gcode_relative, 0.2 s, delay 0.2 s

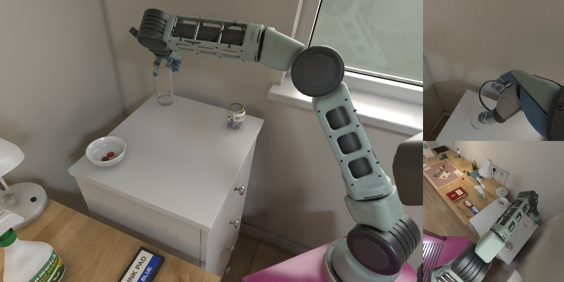R 940 326 1030, 26 22 -94, 62 -79 -1, 57, tips 13 5 105, 18 74 106, 3 75 105, -11 70 102, -23 71 92. Camera 86 501 1465, 69 -30 -66, -37 -93 4

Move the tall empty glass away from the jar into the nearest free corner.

G91 G1 X0.5 Y0.2 Z-7.3 A0.0 B0.0 C0.0 S41.8
